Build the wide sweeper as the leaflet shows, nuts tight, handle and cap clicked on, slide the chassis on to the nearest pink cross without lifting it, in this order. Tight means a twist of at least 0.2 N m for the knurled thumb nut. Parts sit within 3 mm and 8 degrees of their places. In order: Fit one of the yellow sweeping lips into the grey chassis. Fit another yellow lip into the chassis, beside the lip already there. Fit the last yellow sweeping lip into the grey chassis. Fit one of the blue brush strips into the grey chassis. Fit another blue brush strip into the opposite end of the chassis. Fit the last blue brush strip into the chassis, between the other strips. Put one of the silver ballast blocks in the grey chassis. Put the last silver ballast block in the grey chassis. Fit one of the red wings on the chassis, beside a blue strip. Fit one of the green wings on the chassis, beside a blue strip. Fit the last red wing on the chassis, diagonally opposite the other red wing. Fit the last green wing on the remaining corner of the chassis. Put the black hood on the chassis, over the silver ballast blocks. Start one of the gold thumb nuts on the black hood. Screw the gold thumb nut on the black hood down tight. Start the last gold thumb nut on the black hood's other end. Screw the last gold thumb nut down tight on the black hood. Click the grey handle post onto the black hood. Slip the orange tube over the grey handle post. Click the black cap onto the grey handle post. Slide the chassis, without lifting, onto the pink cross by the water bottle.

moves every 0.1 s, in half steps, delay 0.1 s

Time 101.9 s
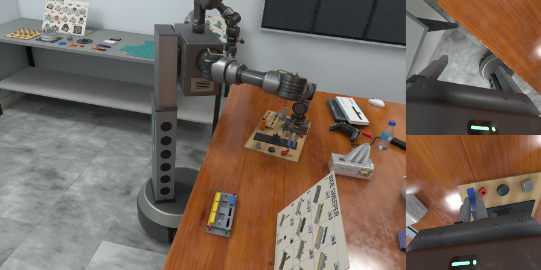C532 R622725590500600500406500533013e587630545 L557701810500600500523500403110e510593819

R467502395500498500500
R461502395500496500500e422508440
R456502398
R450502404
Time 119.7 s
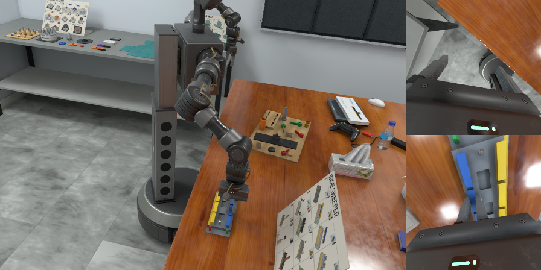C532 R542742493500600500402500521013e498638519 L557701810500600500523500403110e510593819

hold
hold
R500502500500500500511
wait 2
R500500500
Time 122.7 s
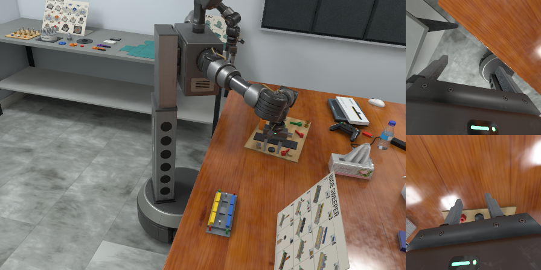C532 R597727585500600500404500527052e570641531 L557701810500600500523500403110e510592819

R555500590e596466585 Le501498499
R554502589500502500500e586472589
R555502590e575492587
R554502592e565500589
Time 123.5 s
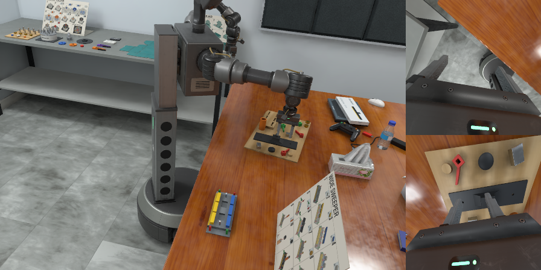C532 R622729627499600499404500529052e607635574 L557701810500600500523500403110e510592819

R552508590
R549510582
R545512572
R528518549e514508558
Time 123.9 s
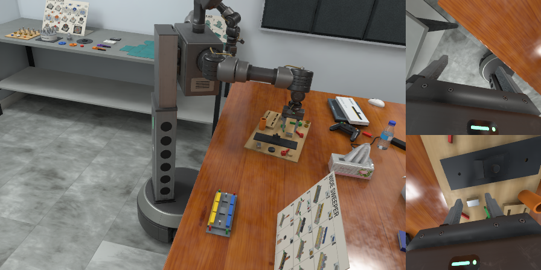C532 R632731643500600500405500530052e612637589 L557701810500600500523500403110e510592819

R515520525
R507514507
R503504500500502500500
hold
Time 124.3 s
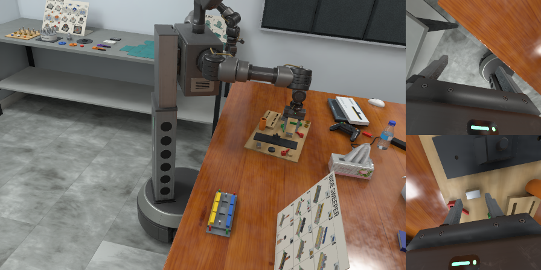C532 R635734648500600500405500530052e614639598 L557701810500600500523500403110e510592819

hold
R499508499
R497518497
R497528497500502500500
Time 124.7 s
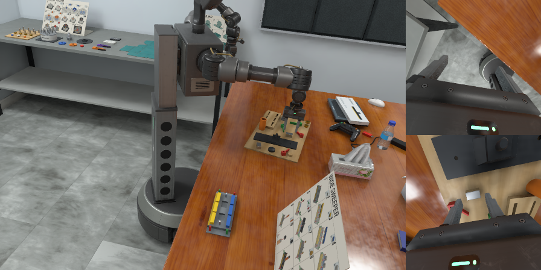C532 R635735648500600500405500531052e614639598 L557701810500600500523500403110e510592819

R499532499
R500526500
R500520500
R500510500
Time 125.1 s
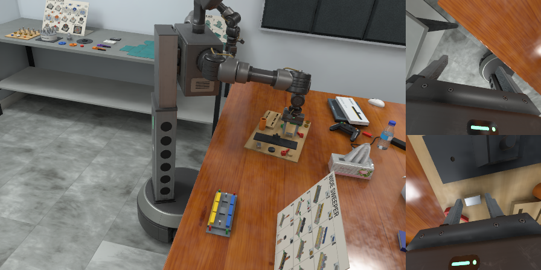C532 R635741648499600500405500532052e613644599 L557701810500600500523500403110e510592819

R500504500
hold
R500500500501500499460
R500500500500500500460
R500500500500500500460
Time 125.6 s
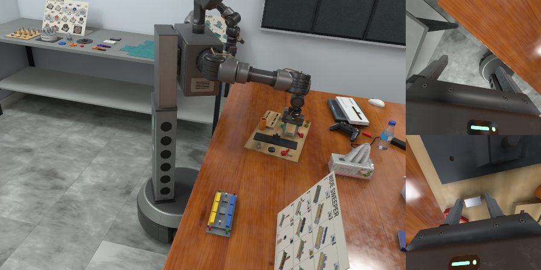C532 R635742648500600500405500532052e613645599 L557701810500600500523500403110e510592819

R500500500500500500460
R499500499500500500464
hold
hold
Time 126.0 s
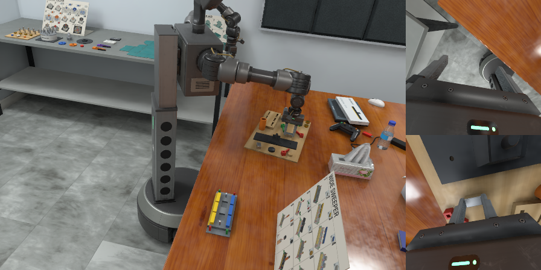C532 R635742648500600500405500532035e613645599 L557701810500600500523500403110e510592819

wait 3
R500484497
R498466487500504500500
R492454462500510500500
R485454434500514500500
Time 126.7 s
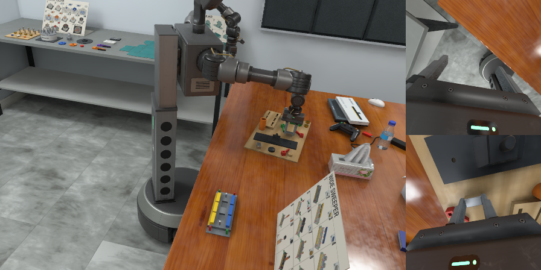C532 R634737646500600500406500534035e613641594 L558701810500600500523500403110e510592819

R480462410500520500500e478470410
R477472399500522500500e470474403
R477484393500524500500
R476490392500526503500
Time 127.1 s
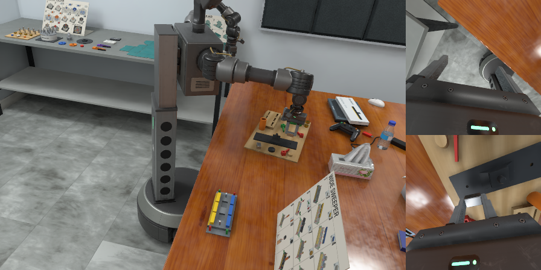C532 R630730626501600500412501547035e606636573 L557701810500600500523500403110e510592819

R477492393500524503500
R476496392500524500500
R477498390500524500500
R476496392500524500500e437494421 Le500500500
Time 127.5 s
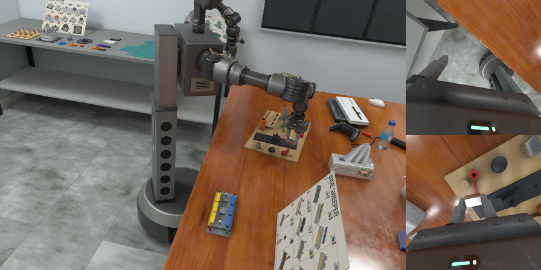C532 R625729603500600500422500563035e594637553 L557701810500600500523500403110e510592819

R474496393500526500500e433492423
R471496396499526499500
R466496393497524500500
R462496398499524501500
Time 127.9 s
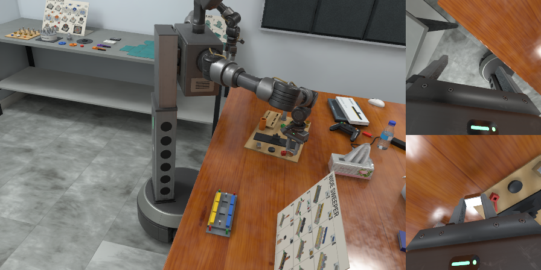C532 R620729582500600500434500575035e583636541 L557701810500600500523500403110e510593819

R456496398500524500500
R449496400500524500500
R443496405500524500500
R441498408500526500500
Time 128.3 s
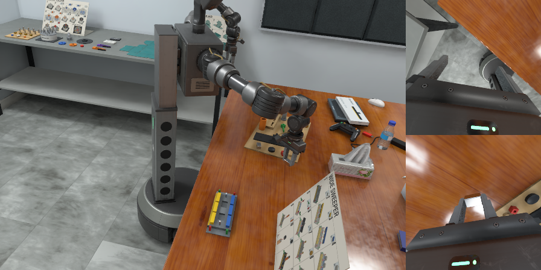C532 R610728560500600500449500586035e565637528 L557701810500600500523500403110e510592819

R435498411500526500500
R431500416499524501500
R424500420499524501500
R420502425500524500500
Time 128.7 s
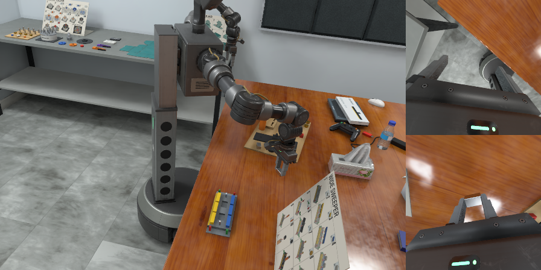C532 R597728541500600500466500594035e544640520 L557701810500600500523500403110e510592819

R416502429500526500500e401494486
R412502433500526500500e408476490
R408500438497524500500e412460497 Le500498500
R406500442497524500500
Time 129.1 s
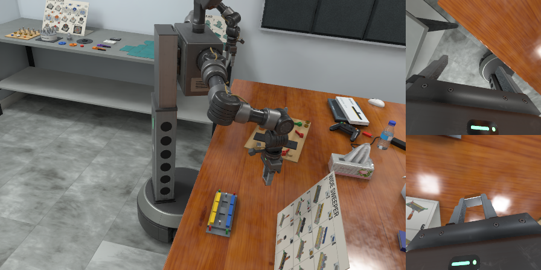C532 R578728525500600501484499599035e523638516 L557701809500600500523500403110e510592819

R402500446500524500500
R401502451500524500500
R400508455500524500500
R403514458500524500500e420496518
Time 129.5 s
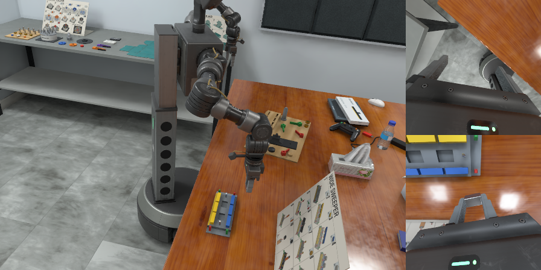C532 R557729513500600500502500600035e504632518 L557701810500600500523500403110e510592819

R413520462500522500500e434504518
R427530467500518500500e450512516
R454536479500512500500
R481532491
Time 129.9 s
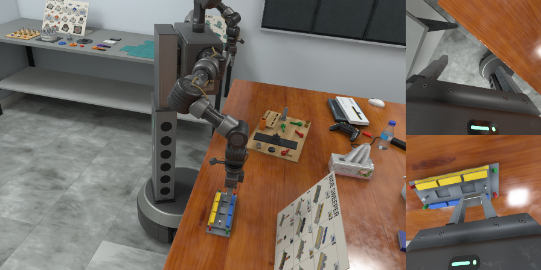C532 R537735504500600500519500598035e488634522 L557702810500600500523500403110e509593819

R494518497
R500506500
hold
hold
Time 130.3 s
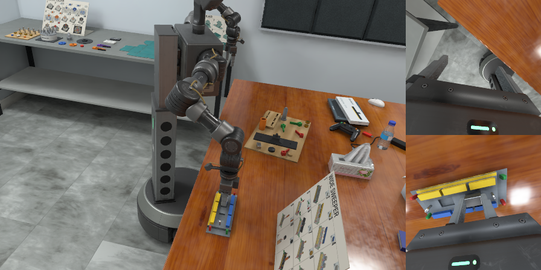C532 R536738504500600500520500598035e488635522 L557701809500600500523500403110e510593819

R501504501
R501510501500502500500
R501512501
R501512501
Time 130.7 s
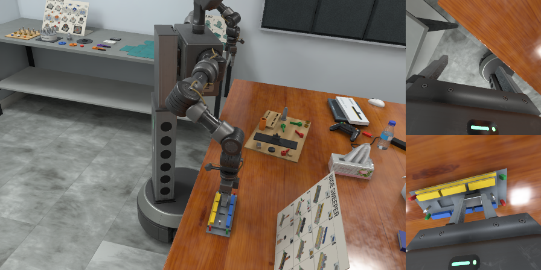C532 R536740504500600500521500598035e489636521 L557701810500600500523500403110e510593819

R500512500
R500512500
hold
hold
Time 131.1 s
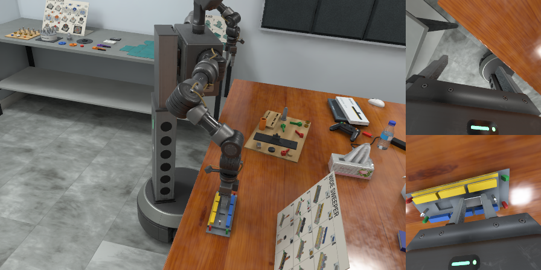C532 R536742504500600500521500598035e489637521 L557701810500600500523500403110e510593819

hold
R500502500
R500500500500500500511
hold
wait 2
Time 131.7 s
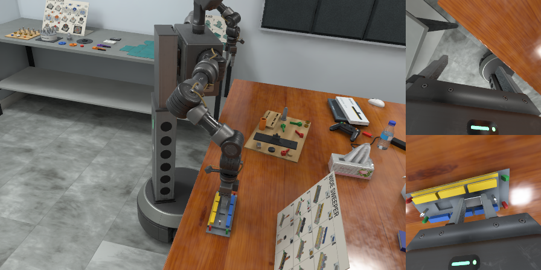C532 R536742504500600500521500598046e490637521 L557701810500600500523500403110e510593819

R500496500
R500484500
R501468501
R506452505500496500500
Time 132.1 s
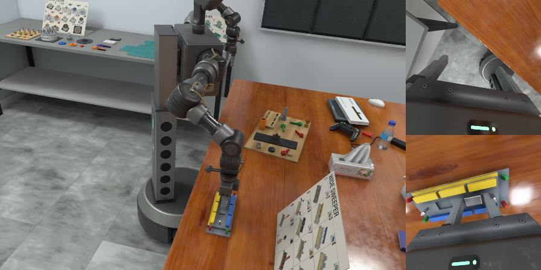C532 R536741504500600500521500598046e489636521 L557701810500600500523500403110e510593819

R510446510500490500500
R520462519500480500500
R531482529500472500500
R539490534500466500500e521500492
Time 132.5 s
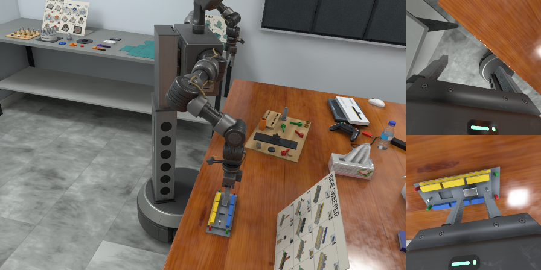C532 R539730507500600500511500599046e490630521 L557701810500600500523500403110e510593819

R541492536500464500503
R544494538500462500500
R542494540501462501500
R542492537500464500500
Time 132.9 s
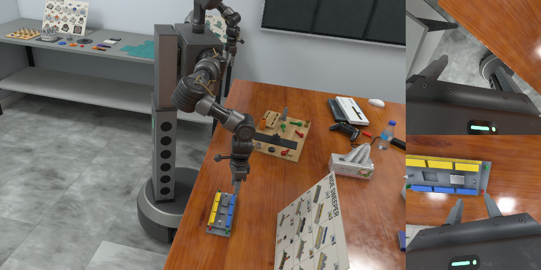C532 R547729514500600500487500599049e495630520 L557701809500600500523500403110e510592819

R542494537500464500500
R541496538500462500500
R544494538500462500500e541510492
R542494537500464500500
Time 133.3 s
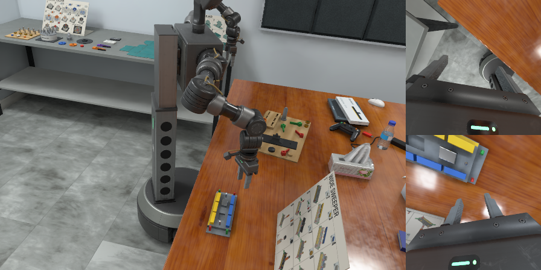C532 R557728523500600500456500590049e505630518 L557701810500600500523500403110e510592819

R542496537500464500500
R541496538501462501500
R541496538500462500503
R541496538500462500500
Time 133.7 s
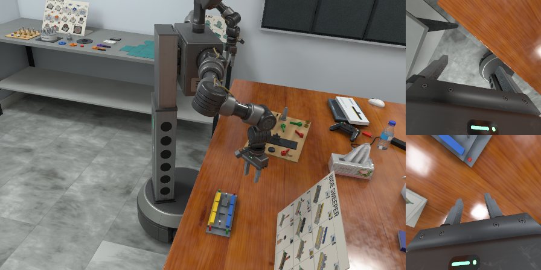C532 R565727530500600500436500577049e513631517 L557701810500600500523500403110e510592819

R541496538500464500500
R542498537500464500500
R541498538500462500500
R542498540500462500500
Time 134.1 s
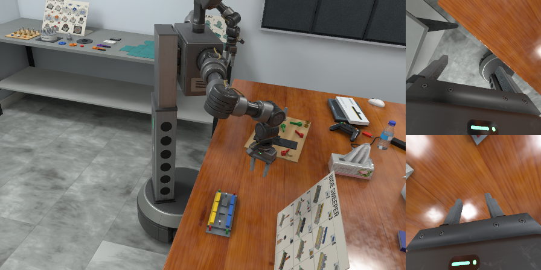C532 R576726539500600500415500553052e527633517 L557701810500600500523500403110e510592819

R541498538500464500500
R539500540500464500500
R538500541500462500500
R538500541500462500500
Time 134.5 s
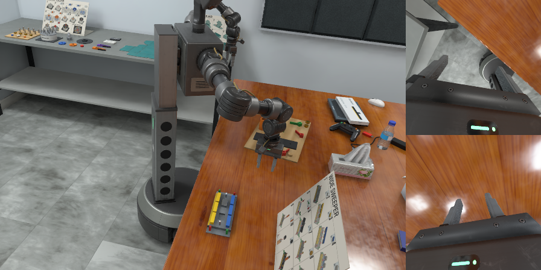C532 R583726547500600499405500531052e536635518 L557701810500600500523500403110e510592819

R537500543501464499500
R535500544500464500500
R532500544500462500500
R531500546500462500500
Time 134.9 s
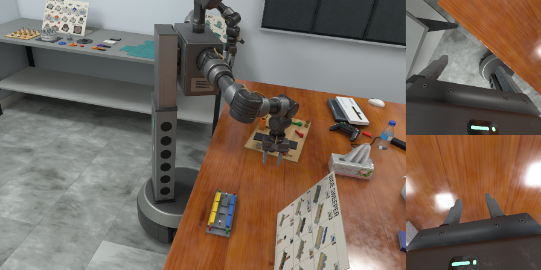C532 R591726556500600500400500504052e547638520 L557701810500600500523500403110e510592819

R527502547500464500500
R521502550500464500500
R517502552500462500500
R510502553500462500500
